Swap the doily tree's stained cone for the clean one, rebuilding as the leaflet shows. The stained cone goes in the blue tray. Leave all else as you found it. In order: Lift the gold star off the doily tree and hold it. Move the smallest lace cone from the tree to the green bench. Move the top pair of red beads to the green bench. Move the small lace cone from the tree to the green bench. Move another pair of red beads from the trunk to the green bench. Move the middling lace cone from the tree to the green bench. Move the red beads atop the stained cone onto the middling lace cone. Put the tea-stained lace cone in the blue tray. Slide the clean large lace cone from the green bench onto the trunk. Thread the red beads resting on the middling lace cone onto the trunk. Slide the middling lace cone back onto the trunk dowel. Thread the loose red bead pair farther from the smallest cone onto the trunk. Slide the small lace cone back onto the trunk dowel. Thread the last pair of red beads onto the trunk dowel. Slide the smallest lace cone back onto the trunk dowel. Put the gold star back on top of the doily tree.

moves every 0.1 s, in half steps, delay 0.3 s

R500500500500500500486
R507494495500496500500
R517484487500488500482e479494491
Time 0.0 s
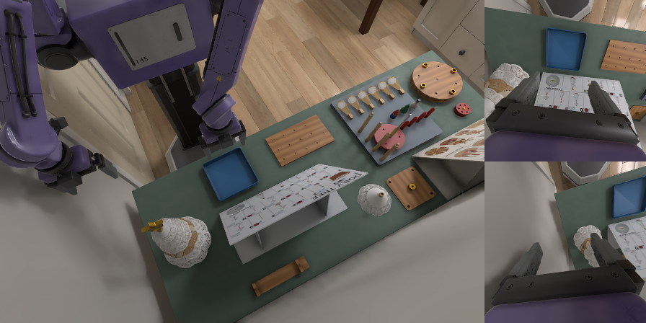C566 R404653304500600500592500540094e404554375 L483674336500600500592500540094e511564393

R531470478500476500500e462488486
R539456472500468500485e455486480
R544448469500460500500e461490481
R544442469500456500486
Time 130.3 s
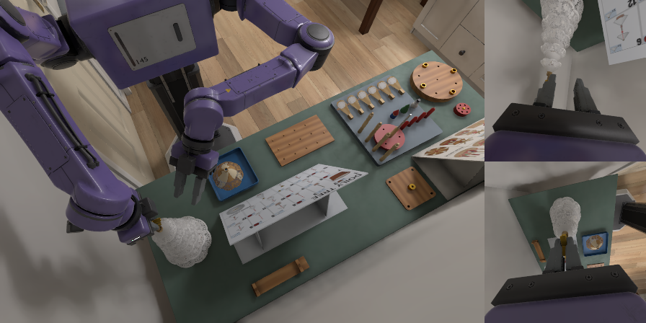C566 R445651276500600500455500589010e399567341 L464652293473571435592500461037e540627383

R500510500
hold
hold
hold
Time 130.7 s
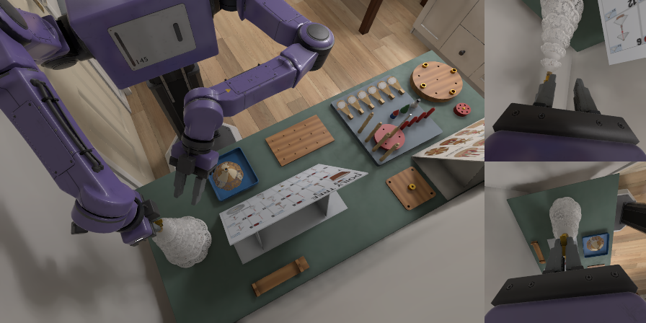C566 R445654276500600500455500589010e400568340 L464652293473571435592500461037e541627383

R500500498
hold
hold
hold
hold
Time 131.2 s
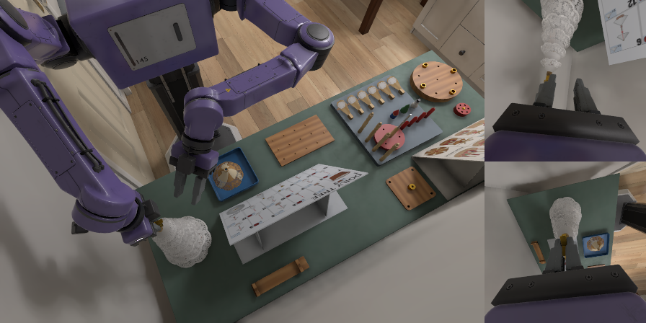C566 R445654276500600500455500589010e400568340 L464652293473571435592500461037e540627383

R500500500500500500526
hold
hold
hold
R500496502
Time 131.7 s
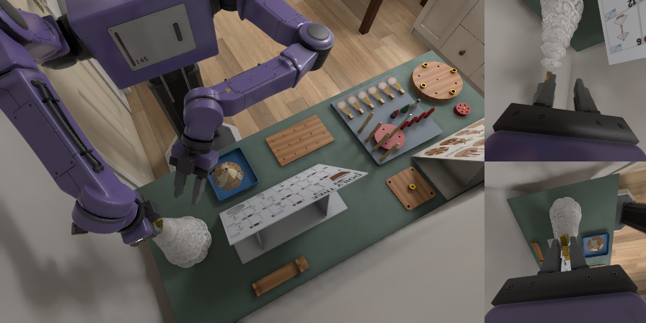C566 R445654276500600500455500589021e400568340 L464652293473571435592500461037e540627383

R500484502
R500466502
R500442502
R499426504
R504412511
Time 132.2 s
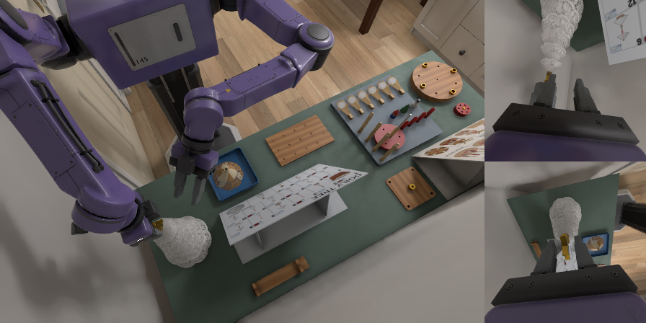C566 R445654276500600500455500589036e400568340 L464652292473571435592500461037e541627383

R510408521500502500500
R515408534
R519416543
R518430541
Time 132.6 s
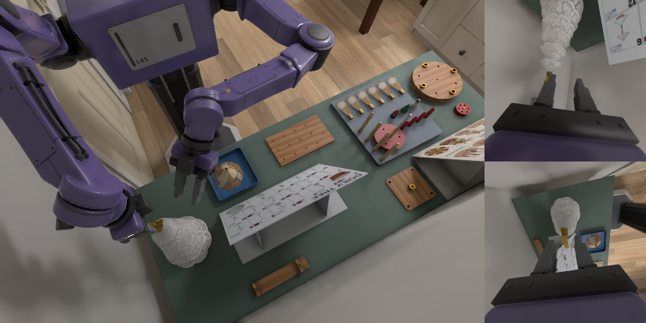C566 R445642277500600500455500589036e398565343 L464652292473571435592500461037e541627383

R514446532
R507470516
hold
hold
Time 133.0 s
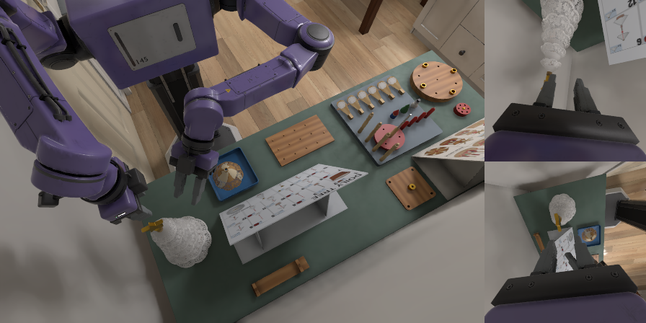C566 R448627283500600499456501590036e397560350 L464652293473571435592500461037e541627383

hold
R500500502
hold
hold
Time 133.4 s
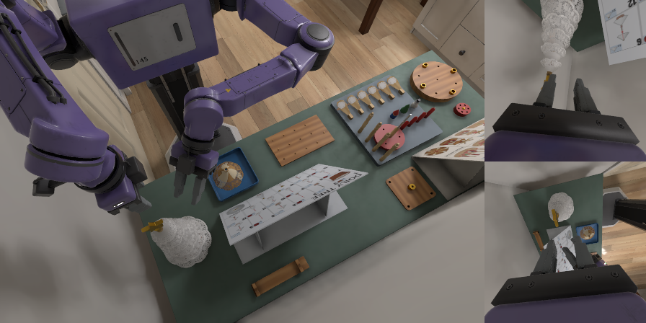C566 R449623285500600499456500590036e397559351 L464652292473571435592500461037e540627383

R500500500
hold
hold
hold
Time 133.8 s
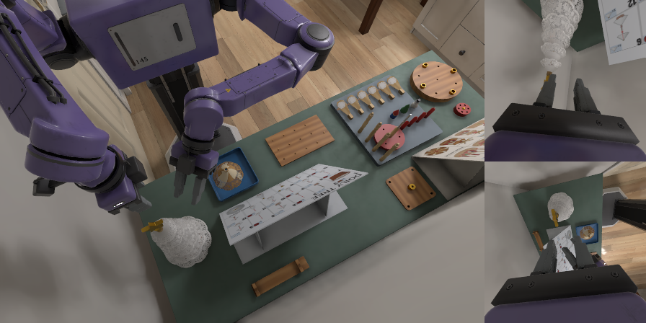C566 R449623286500600500456500590036e397559351 L464652293473571435592500461037e541627383

hold
hold
hold
hold
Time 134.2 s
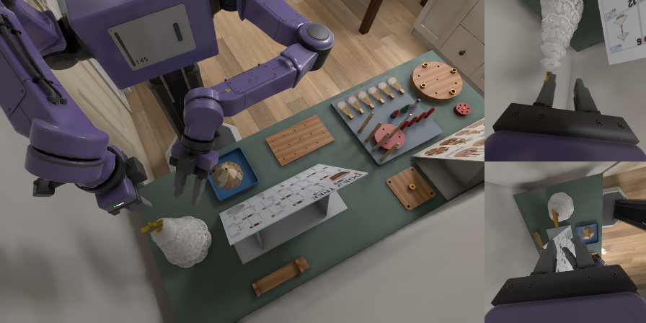C566 R449623285500600500456500590036e397559351 L464652292473571435592500461037e541627383

hold
hold
hold
hold
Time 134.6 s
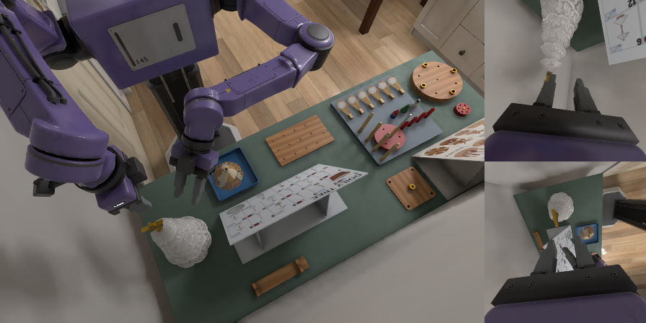C566 R449623285500600500456500590036e397559351 L464652292473571435592500461037e540627383

done
